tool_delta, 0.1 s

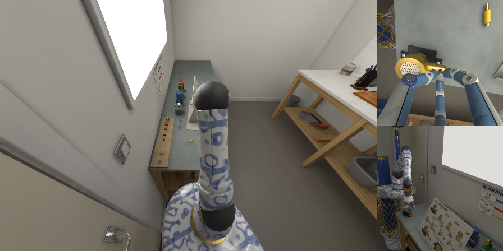R 158 674 495, 0 100 -1, 31 1 95, 12, tips 0 -14 146, 13 7 146, -12 6 147. Base. Camera 759, 0 71 70, 100 0 0

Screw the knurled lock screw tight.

R501500499500500551488t500515492i479489487m521489487 B500500500
